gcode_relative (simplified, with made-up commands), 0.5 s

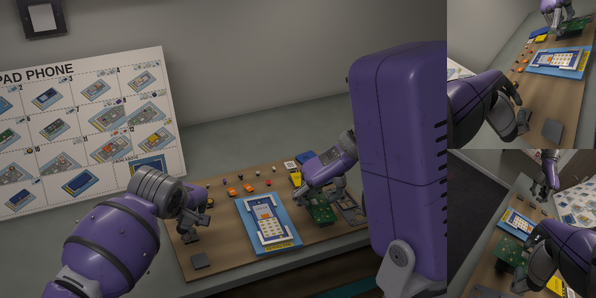R 458 -76 36, 0 0 -100, 23 97 0, 24, tips 16 20 106, 16 74 107, 6 44 67, -10 41 60. L 493 188 44, 0 0 -100, -72 69 0, 3, tips 17 -33 106, 19 -60 108, 7 -44 74, -10 -40 66. Base. Camera -103 397 761, 71 -32 -63, -41 -91 0

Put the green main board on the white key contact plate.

T1 G91 G1 X3.4 Y20.0 Z11.6 A-0.2 B0.1 C-32.1 S20.1
T2 G91 G1 X0.0 Y0.0 Z0.0 A0.0 B0.0 C0.0 S2.9
